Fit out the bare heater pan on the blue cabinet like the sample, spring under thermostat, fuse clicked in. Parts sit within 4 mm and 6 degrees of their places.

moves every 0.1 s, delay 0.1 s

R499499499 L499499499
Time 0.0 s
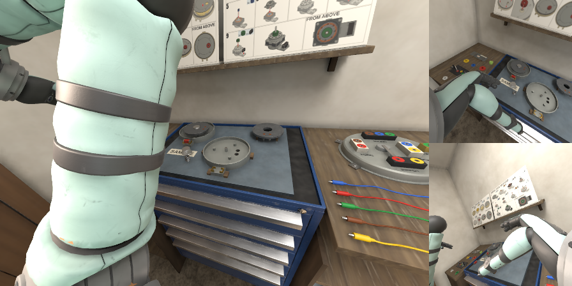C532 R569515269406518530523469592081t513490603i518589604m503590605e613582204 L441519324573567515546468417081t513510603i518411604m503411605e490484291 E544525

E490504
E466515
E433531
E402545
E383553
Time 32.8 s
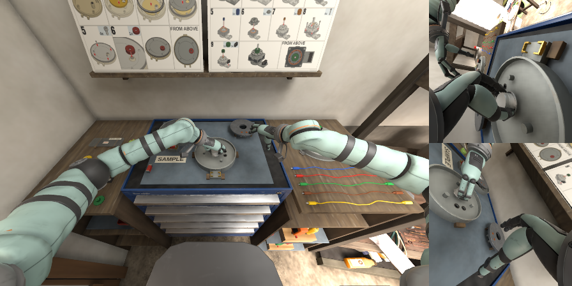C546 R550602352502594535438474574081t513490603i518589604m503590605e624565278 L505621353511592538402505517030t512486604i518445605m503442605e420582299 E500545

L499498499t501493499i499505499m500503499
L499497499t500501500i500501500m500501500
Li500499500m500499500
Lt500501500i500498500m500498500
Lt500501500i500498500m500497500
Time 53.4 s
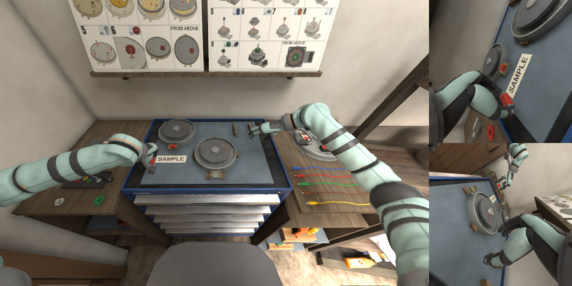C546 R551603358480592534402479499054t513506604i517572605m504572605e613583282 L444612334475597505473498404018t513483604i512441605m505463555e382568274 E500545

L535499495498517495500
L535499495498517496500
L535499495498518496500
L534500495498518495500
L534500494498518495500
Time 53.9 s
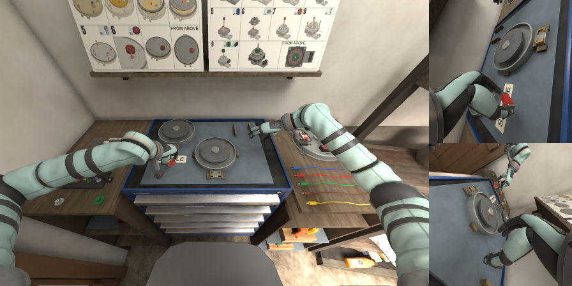C546 R551603358480592534402479499054t513506604i517572605m504572605e613583282 L463612332485598508442498418019t513483604i512440605m505462553e387572280 E500545

L534499495499518495500
L534499495499518495500
L534499495498518496500
L534499495498517496500
L534499495498517496500
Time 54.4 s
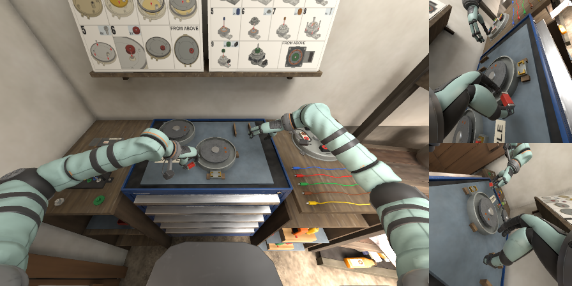C546 R551603358480592534402479499054t513506604i517572605m504572605e613583282 L483613330495600508418501443019t513483604i512440605m505462553e396576287 E500545

L534499495498518495500
L532499495498518495500
L528500496498518496500t500476493i504524492m500500499
L524502497498517496500
L517505497498517495500e516511503
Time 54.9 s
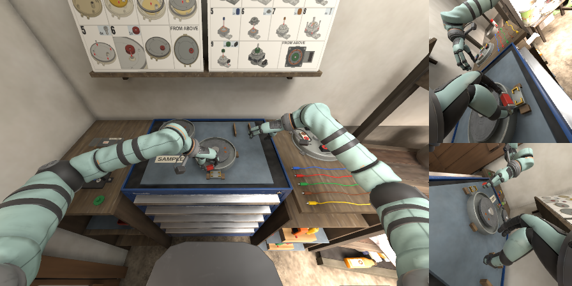C546 R551603357480592534402479499054t513506604i517572605m504572605e613583282 L501613328505600504404506474019t512483604i512440605m505462553e407579295 E500545

L510509498499517495500
L503509499499514496500
L500506499499510498500
L499503498500505499500
hold
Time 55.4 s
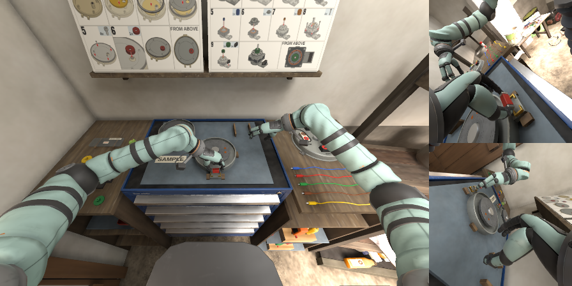C546 R551603357480592534402479499054t513506604i517572605m504572605e613583282 L505618327512599499401512499019t511483604i512440605m505462552e413583296 E500545

L499499499t503477493
L499498499500500500500
hold
L499499499
L499501498499500499500
L498502498498499498500
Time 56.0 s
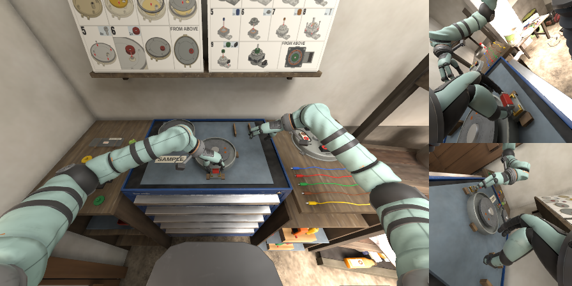C546 R551603358480592534402479499054t513506604i517572605m504572605e613583282 L505618327512599499401512499019t511483604i512441605m505462552e413584295 E500545

L498503498499499498500
L499503498
L498502499
L497501499500500501500
L500501499500500507500
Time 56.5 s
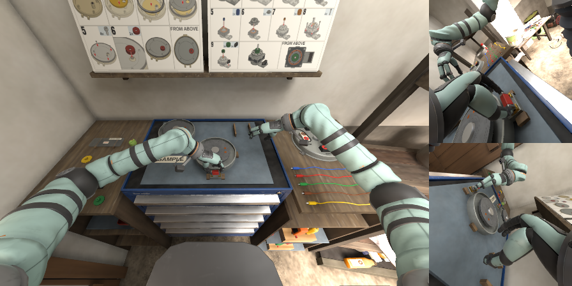C546 R551603358480592534402479499054t513506604i517572605m504572605e613583282 L505620327515599497401515498019t511483604i512441605m505462552e412586294 E500545

L502501500500500512500
L502499501500500509500
L501498501501500503500
L500499499506500500500
L499500497511500500500
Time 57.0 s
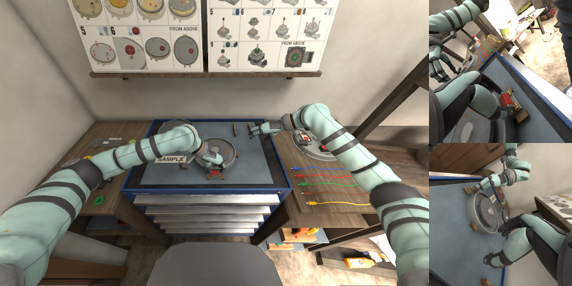C546 R550603357479592534402478499054t513506604i517572605m504572605e612583282 L505621327502600499400502498019t512483604i512441605m505462552e415582298 E500545

L499501496514500500500
L499502496514500500500
L499502496514500500500
L500501496512500500500
L500500497507500500500
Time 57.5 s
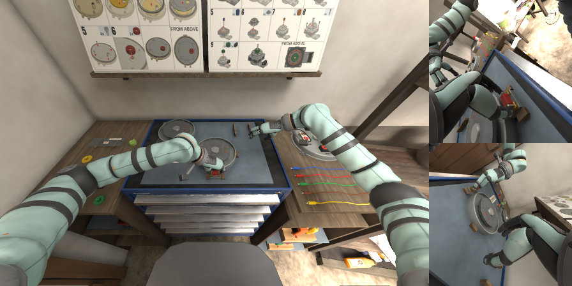C546 R551603358479592534402479499054t513506604i517572605m504572605e613584282 L505622327502598522400502499019t512483604i512441605m505462552e412585295 E500545

L499500497
L499499498
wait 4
L499499499
hold
hold
Lt502482496i503518495
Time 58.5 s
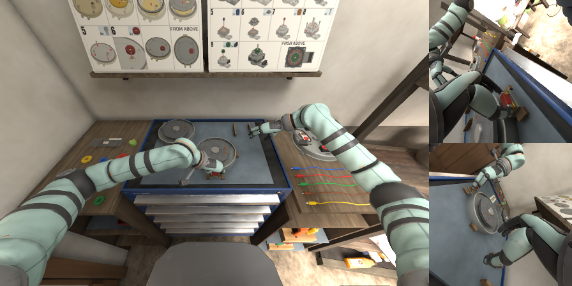C546 R551603358480592534402479499054t513506604i517572605m504572605e613583282 L505622326502596528400502499020t512484604i512440605m505462552e412586293 E500545

Lt501494499i501506499
Lt500501500i500499500
Lt500501500i500499500
L499499499t500502500i500499500
Lt500502500i500498500
L499499499t500503500i500497500
hold
L499498499t500501500m500501503
L500494499t501499500i501500500m500500505
L500490499498500500500m500500506
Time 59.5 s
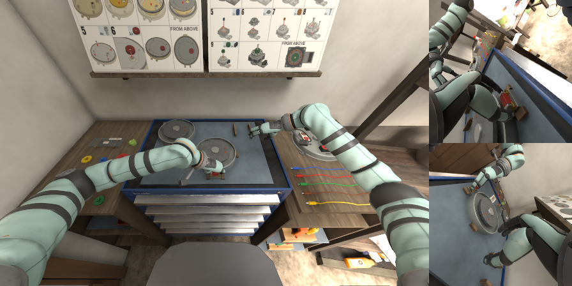C546 R551603358480592534402479499054t513506604i517572605m504572605e613583282 L505622326502596528400502499026t511487604i512435605m505463554e412586293 E500545

L499491500496500501500m500500505
L499494501495501501500m500500505
L499495501494501501500
L499495500494500501500m500500502
L499495500495500501500
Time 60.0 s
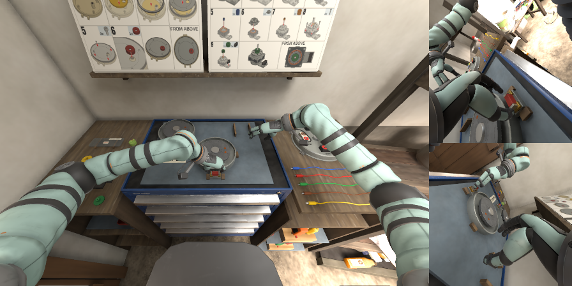C546 R551603358480592534402479499054t513506604i517572605m504572605e613583282 L505619326501598519400501500025t512486604i513435605m505463561e412582296 E500545

L500495500496500501500
L500496499497500500500
hold
L499499499
hold
Lt501497500i500503500
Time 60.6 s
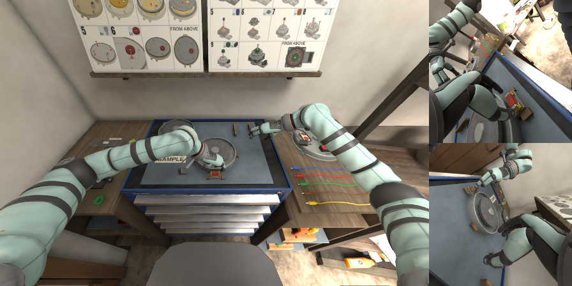C546 R551603358480592534402479499054t513506604i517572605m504572605e613583282 L505618327500599513400500499025t512486604i513435605m505463562e413580298 E500545

L500500499t501492500i500509500
L501500499t500488500i500511500
L501500499t500495500i500506499
Lt502479494i503521493m500500498
L499500499t500498500i500502500m500500501
Lt501493498i501506498m500501500
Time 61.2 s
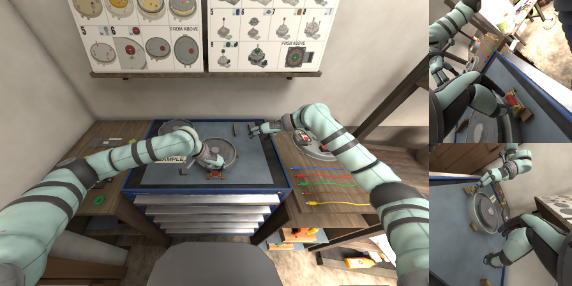C546 R551603358480592534402479499054t513506604i517572605m504572605e613583282 L505618327500599513400500499005t513474604i513449604m506463561e414580298 E500545

Lt502481491i503517491m500500499
L499499499t500501501i500499501m500500501
L499500499t501492497i501507497m500500499
L499502499t499509503i498491503m500500501
L500503499
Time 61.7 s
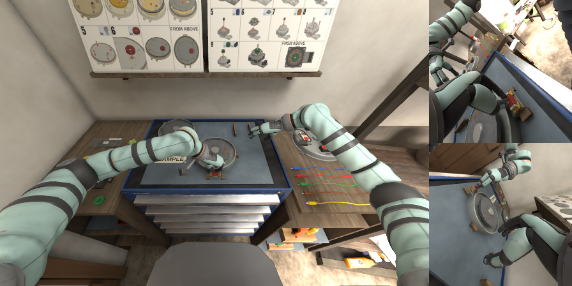C546 R551603358480592534402479499054t513506604i517572605m504572605e613583282 L505619327500599513400500499000t513466602i515456603m506463562e414581298 E500545

L500504499
L499506499i499494502
L498508499t500505501i499494501
L498508499i499494502
Lt501506502i499493502
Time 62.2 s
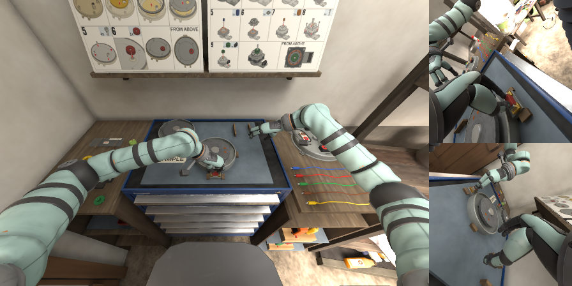C546 R551603358480592534402479499054t513506604i517572605m504572605e613584282 L505620327500599514400501500001t512471603i513451604m506463562e414581298 E500545

R499499500 Li499493502
Lt501507502i498492502
Li499491502
L498510499t502508502
L498511499t502509502i499490502
Li498489502
Lt502510503i498489503
Lt502511503i498488503
Lt503512503
L499512499i498486502
L499514500t503513502
L498515500t504513502i498485502
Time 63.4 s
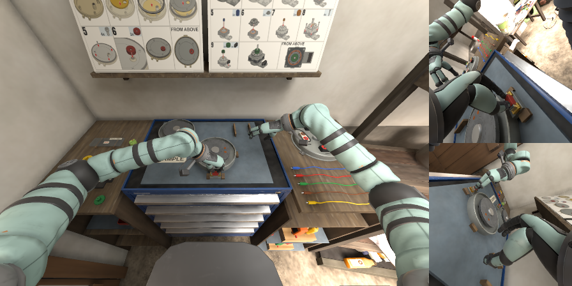C546 R551603358480592534402479499054t513506604i517572605m504572605e613584283 L505620328501599514400501499001t512471604i513451605m506463562e414581298 E500545

Lt504514502
Lt504515502i498484502
hold
Lt505515503i498483503
L498513499t505520502i498478502
L498504499t505527502i498471501
L498493500t506535499i499462498
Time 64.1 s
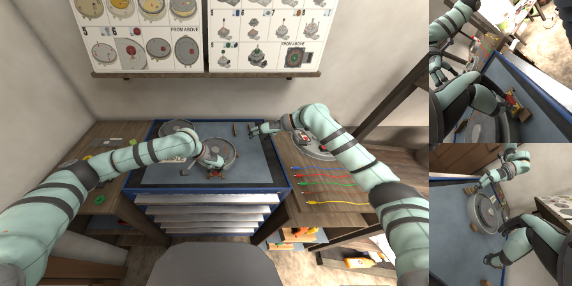C546 R551603358480592534402479499054t513506604i517572605m504572605e613584283 L505620328500599514400501500003t512472603i513450604m506463562e414582299 E500545

L498477500t503528497
L494463499501500500500t497503498i501500499
L482465500503500498500t496491500i501512501e482485497
L468473503505500495500t497488501i501513502
L457483506506500493500i500507501
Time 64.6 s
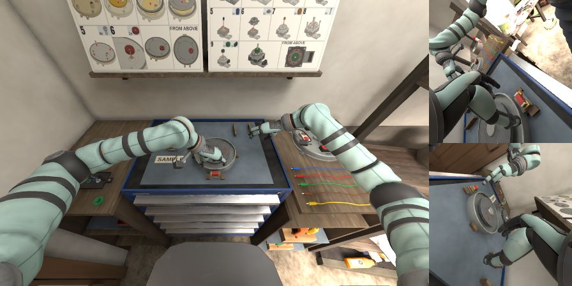C546 R550603357479592534402478499054t513506604i517572605m504572605e612583281 L501608327501599516400501499043t514499604i512423604m506463562e409574298 E500545

L450491508506499492500
L449494509506499493500
L452494508506500494500
L460495507506500494500
L468496505505499495500
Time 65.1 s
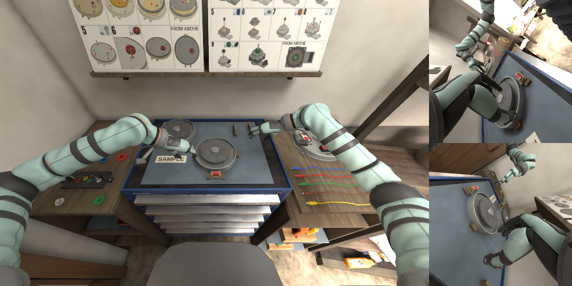C546 R551603358480592534402479499054t513506604i517572605m504572605e613583282 L474602333515595528401516500033t513492604i513429605m506463562e386573278 E500545

L476496503503499497500
L485497502502500498500
L493498501
L498499500
hold
